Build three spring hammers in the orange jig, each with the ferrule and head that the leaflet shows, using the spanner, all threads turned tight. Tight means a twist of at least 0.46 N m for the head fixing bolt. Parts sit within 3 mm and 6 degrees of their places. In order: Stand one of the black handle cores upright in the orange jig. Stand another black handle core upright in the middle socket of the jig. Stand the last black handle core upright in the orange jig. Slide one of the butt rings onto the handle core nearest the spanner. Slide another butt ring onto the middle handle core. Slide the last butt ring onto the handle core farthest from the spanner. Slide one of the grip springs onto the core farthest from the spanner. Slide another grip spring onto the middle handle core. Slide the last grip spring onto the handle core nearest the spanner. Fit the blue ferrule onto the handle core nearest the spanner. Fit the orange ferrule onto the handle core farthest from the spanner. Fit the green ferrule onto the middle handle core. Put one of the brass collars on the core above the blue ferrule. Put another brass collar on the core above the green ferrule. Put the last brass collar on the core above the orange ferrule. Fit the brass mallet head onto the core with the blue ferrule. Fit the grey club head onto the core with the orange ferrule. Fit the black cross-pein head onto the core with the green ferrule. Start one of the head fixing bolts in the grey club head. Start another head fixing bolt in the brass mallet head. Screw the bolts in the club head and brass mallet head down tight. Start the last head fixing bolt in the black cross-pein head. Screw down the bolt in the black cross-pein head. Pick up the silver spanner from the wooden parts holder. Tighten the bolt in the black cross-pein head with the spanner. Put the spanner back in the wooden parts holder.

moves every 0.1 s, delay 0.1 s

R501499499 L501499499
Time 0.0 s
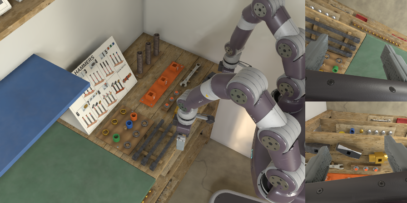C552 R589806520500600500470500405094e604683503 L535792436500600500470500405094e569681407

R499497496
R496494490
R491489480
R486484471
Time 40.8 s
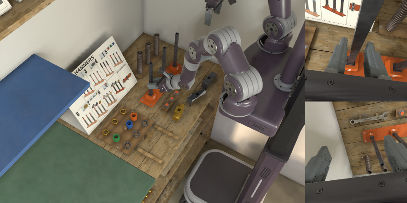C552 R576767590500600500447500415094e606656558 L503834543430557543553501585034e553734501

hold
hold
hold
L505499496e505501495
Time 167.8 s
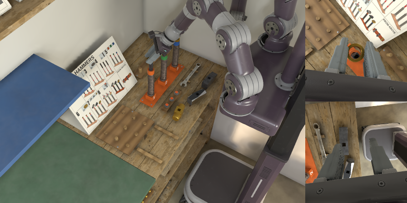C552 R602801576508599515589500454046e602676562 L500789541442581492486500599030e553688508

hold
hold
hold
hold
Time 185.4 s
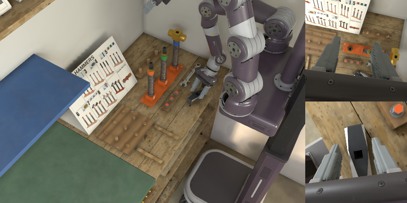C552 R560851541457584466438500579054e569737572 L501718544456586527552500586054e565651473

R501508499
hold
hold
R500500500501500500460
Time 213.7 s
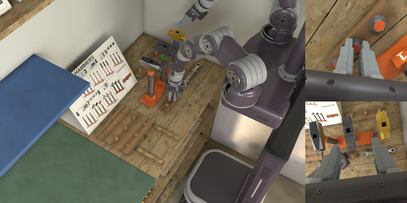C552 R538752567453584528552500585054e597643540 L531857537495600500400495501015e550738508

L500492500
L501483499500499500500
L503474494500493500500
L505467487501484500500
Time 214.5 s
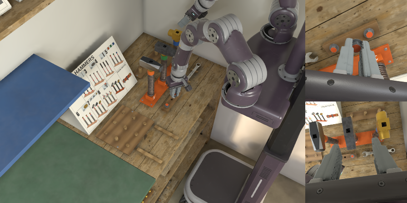C552 R538752567453584528552500585054e597643540 L533837527495600501412496453015e549717506

L498458478502450499500
L495458481501450499500
L492458484501450499500
L490457487501450499500
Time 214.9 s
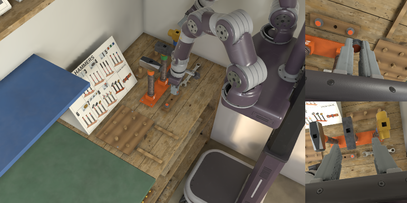C552 R538752567453584528552500585054e597643540 L531819519495600500465498406015e549699499

L486456491501449499500
L482456494501450499500e501469482
L479456499501450499500e500473484
L477458504501450499500e499478488
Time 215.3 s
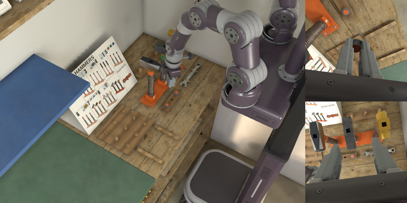C552 R538752567453584528552500585054e597643540 L525801516497600499537501407015e549684491

L475462512501449500500
L474466519501450500500
L475472527501451499500
L476478533502451499500
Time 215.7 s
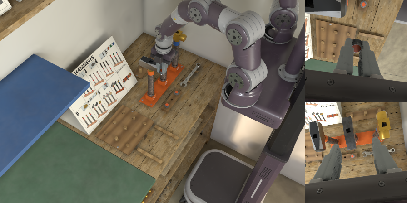C552 R538752567453584528552500585054e596643540 L514786522498600499590501456015e547677488

L478485538502451500500
L481490539501453500500
L487499531501463500500e489516519
L492507521501475500500e491514515
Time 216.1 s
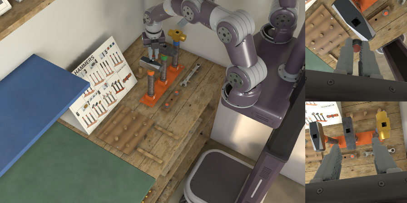C552 R538752567453584528552500585054e597643540 L505780538500600499597500525015e542681495

L497507510501488500500
hold
hold
hold
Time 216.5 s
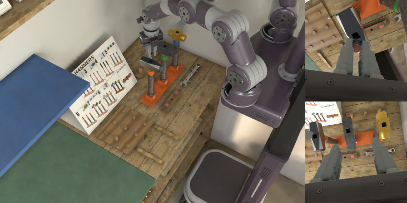C552 R538752567453584528552500585054e596643540 L503783542500600500592500540015e540685499

hold
hold
L500507500
L501515500
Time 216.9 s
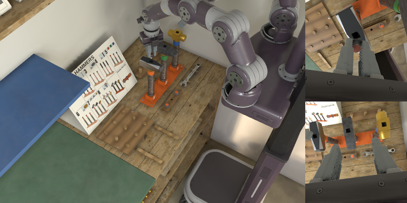C552 R538752567453584528552500585054e596643541 L503783542500600500592500540015e540685499

L501517499
L501515499
L501513499
L501510499
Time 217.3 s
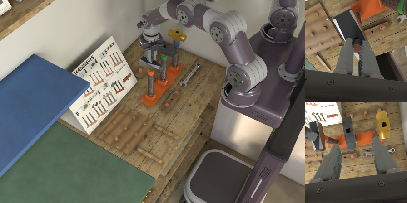C552 R538752567453584528552500585054e596643541 L503790542500600500592500540015e539690500

L501505499
hold
hold
hold
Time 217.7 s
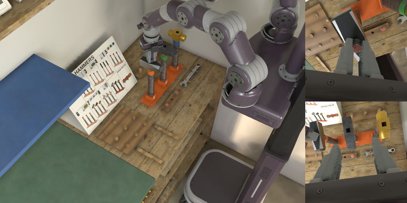C552 R538752567453584528552500585054e596643541 L503791542500600500592500539015e539691501

R504511498498506501478
R510524496496513502500
R515538494493522503500
R519550493490530504500
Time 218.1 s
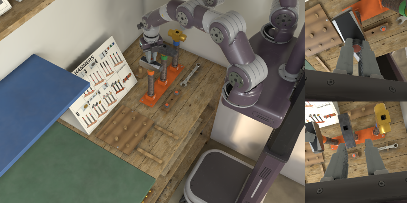C552 R541759566455584531563505578032e593646541 L503791542500600500592500540015e539691501

R521555493488533504500
R522557493488534504500
R520556492488535503500
R519557491488536503500
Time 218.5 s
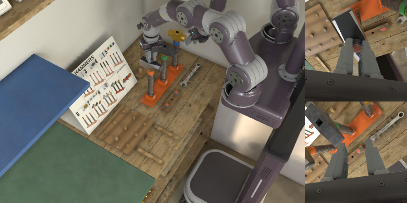C552 R549784563466588534591520537032e579662541 L503791542500600500592500540015e539691501

R515557489488535503500
R511557487488535503500
R504555484488534502500
R499553482487535502500
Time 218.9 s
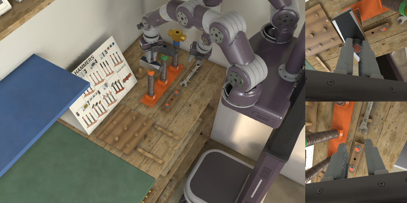C552 R554809558480593532595526483032e569684540 L503791542500600500592500540015e539691501

R491551480487535502500
R484548479487533502500
R474543480487532501500
R467536484487530501500
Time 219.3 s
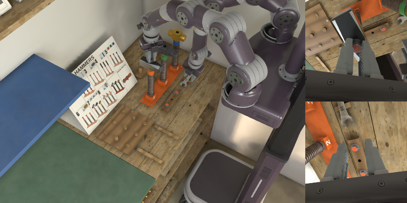C552 R549831550491597521573521435032e563705537 L503791542500600500592500540015e539691501

R468529489490524502500
R474524495493517502500
R483515498495509501500
R492506499497503501500
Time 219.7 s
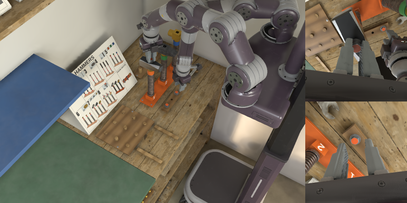C552 R538844546496599511547511413032e554718539 L503791542500600500592500540015e539691501

hold
hold
hold
L502504499500500500500
R500499500500501500500
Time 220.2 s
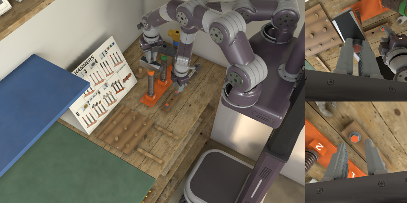C552 R537845546495599509546510412032e553720540 L503791542500600500592500540015e539691501

R501500500500504500500
R501501500500508500500
R500503501501516500500
R499504502501522500500
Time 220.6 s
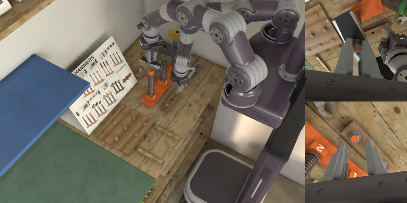C552 R536845546495599509541510409032e553720540 L503791542500600500592500540015e539691501

R499506501500526500500
R499506501500528500500
R499506501500529500500
R499506501500529500500
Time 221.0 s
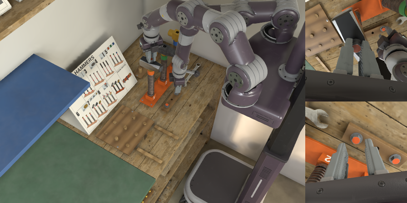C552 R536847547499599511506511401032e554723539 L503791542500600500592500540015e539691501

R499506501500529500500
R499506501500528500500
R499507501501524500500
R500509501501518500500
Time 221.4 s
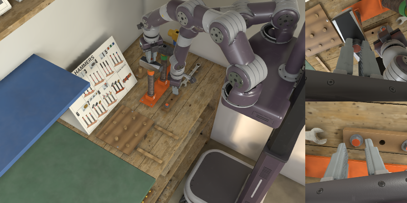C552 R535850547504599510464510407032e554728539 L503791542500600500592500540015e539691501

R501512501500511500500
R501513502500505500496
R501507501
R501502500500500501496
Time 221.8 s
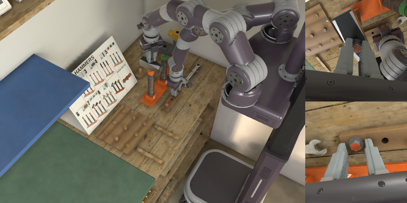C552 R535855548506599509447511416028e556734540 L503791542500600500592500540015e539691501

hold
R500499500500500500496
R500499500
R501499500500500500496
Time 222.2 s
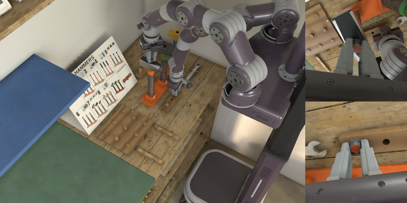C552 R535856548506599509447511416020e556734540 L503791542500600500592500540015e539691501

hold
R500500500500500500496
R500500500
R501500500500500500496
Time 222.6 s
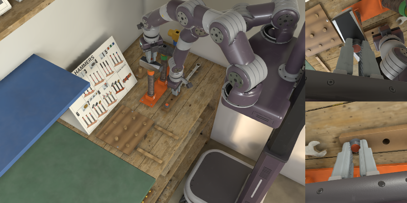C552 R535856548506599509447511416016e556734540 L503791542500600500592500540015e539691501

hold
hold
R500493499
R500484498500499500500
R503473496500494500500
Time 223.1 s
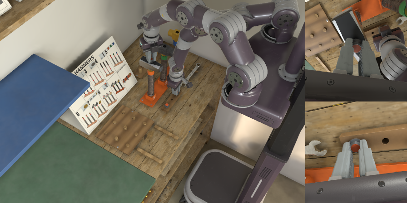C552 R535854548506599509447511416015e556733540 L503791542500600500592500540015e539691501

R509467495499488499500
R516463494499478497500
R522462494498470496500
R525460496498466496500
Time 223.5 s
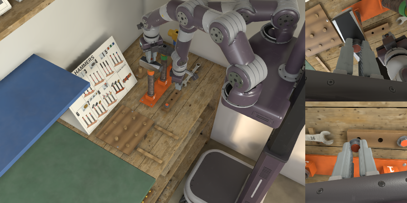C552 R539840546505599509469511406015e553718539 L503791542500600500592500540015e539691501

R524460500498466496500
R522460504497466496500
R520459509497465496500
R517461514497466497500
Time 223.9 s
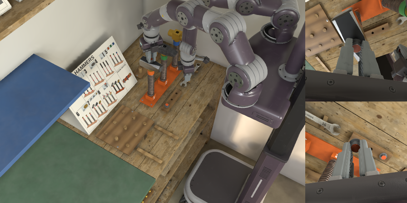C552 R548823546505599509519507402015e554700540 L503791542500600500592500540015e539691501

R514461519497465497500
R510462522498465497500
R506464524498466497500
R502466526498467498500
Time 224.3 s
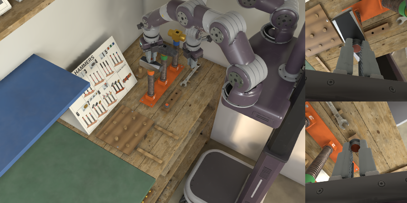C552 R552806554505600508564503424015e559683547 L503791542500600500592500540015e539691501

R500468527497468498500
R497468529497467498500
R495470530497466498500
R490471533497464499500
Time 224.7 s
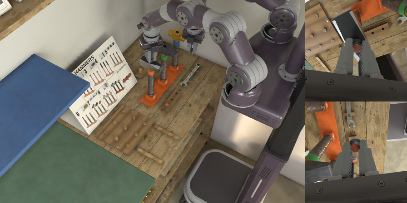C552 R552793566504600505592498462015e567671555 L503791542500600500592500540015e539691501

R487473534497464500500
R484477534497464500500
R481481534498464500500
R477487535498464501500
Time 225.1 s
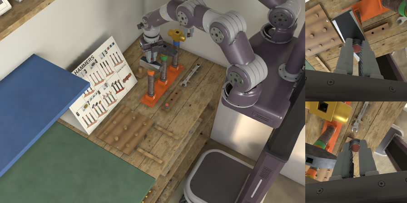C552 R547782581503600502599497513015e575665561 L503791542500600500592500540015e539691501

R474492534498464502500 L501503498
R477499527499470502500
R483507519499479502500
R491508509500488501500
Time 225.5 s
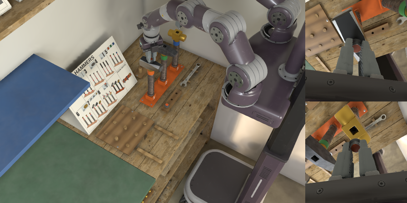C552 R537780594500600500582499557015e575670568 L503791543500600500592500540015e539691501

R497504502
hold
hold
R500499499
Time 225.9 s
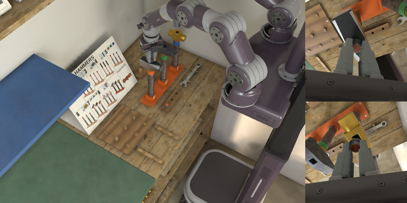C552 R535782596500600500578500562015e574673569 L503791542500600500592500540015e539691501

R500500499
R500507498
R501514496
R501516496
R501513497
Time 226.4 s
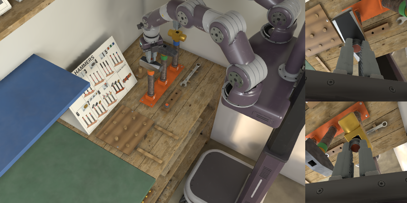C552 R535785595500600500578500562015e573675570 L503791542500600500592500540015e539691501

R501511499
R501510499
R501506499
hold
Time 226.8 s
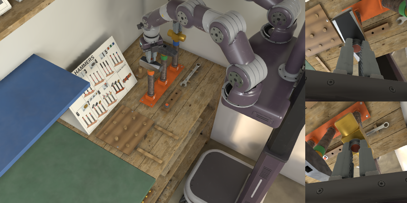C552 R535790595500600500578500562015e572678571 L503791542500600500592500540015e539691501

hold
hold
R499503500499524500500 L501503499500524500500
R499502500500548500500 L501502499500549500500
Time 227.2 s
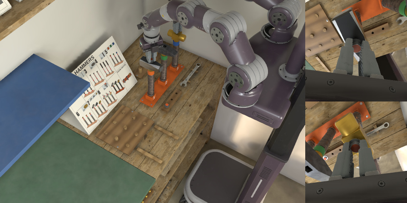C552 R535790595500600501578500562015e571678570 L503791542500600500592500540015e539691501

R499502500500558500500 L501502499499559500500
R499502500500560500500 L501502499499560500500
R499502501500560500500 L501502498500560500500
R499502501500560500500 L501502498500560500500
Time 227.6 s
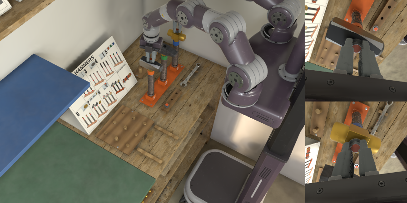C552 R535790595500600500599500489015e571679571 L503791542500600500593500463015e539691501

R500502501500561500500 L501502498500560500500
R500502502500561500500 L501502499499561500500
R501502502500560500500 L501502499499561501500
R502502502500561500500 L501502499500561501500
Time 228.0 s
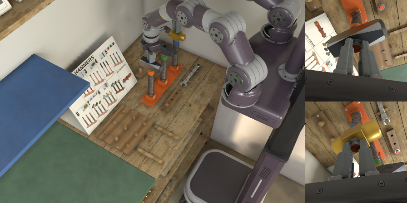C552 R534790596500600500556500417015e571679571 L503791542500600500532500405015e538691501

R503502501500560500500e501502502 L501502498500560500500e501504498
R503502501500560500500 L501502498499560500500
R503502501500561500500 L501502499499560500500
R503502500500560500500 L501501499500559500500
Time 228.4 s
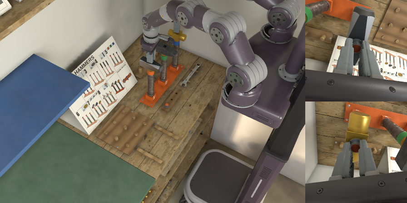C552 R535790596500600500471500404015e572680571 L503791542500600500447500415015e539691501

R504501500500560500500 L501501498500560500500
R504501499500560500500 L501501498500561501500
R504501498500560500500 L501501499500561501500
R503501497500561500500 L501501499499561501500
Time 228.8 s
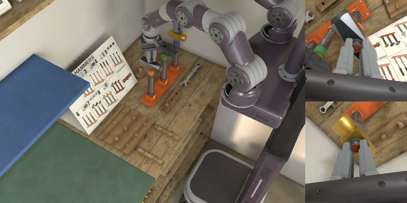C552 R536790597500600500408500460015e572679572 L503792542500600501401500486015e538691501

R503501497500561500500 L501501499499560501500
R502501497500560499500 L501501499500560500500
R502501497500560499500 L501501498500560500500
R502501497500560500500 L501501498500560501500
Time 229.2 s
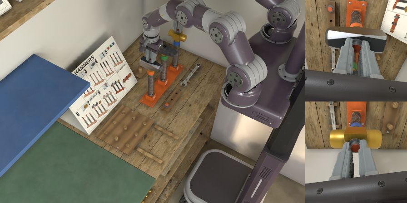C552 R536790596500600500411500546015e572679572 L503792542500600500426500568015e538691501

R501501496500560500500e500501501 L501501499500560501500e501505499
R501501496500561500500 L501501499500561500500
R500501496500560499500 L501501499500560500500
R499500497500555499500 L501500499500556500500
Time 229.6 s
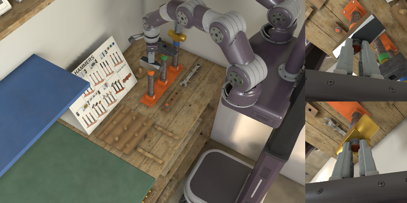C552 R536790595499600500479500598015e572678571 L503792542500600500505500600015e539691501

R500498498500535500500 L501498499500536500500
R501496498500514500500 L501496499
hold
hold
